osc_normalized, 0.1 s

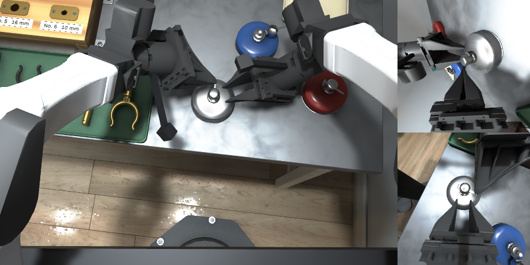R 453 -37 42, -12 60 -79, 98 19 0, 27. L 471 -1 59, 26 -76 -59, -11 58 -80, 0. Camera 210 21 719, 23 0 -97, 0 -100 0

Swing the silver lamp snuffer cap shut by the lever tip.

[0.000, 0.000, 0.000, 0.000, 0.000, 0.000, 0.29, 0.008, 0.025, 0.004, 0.000, 0.000, 0.000, 1.00]
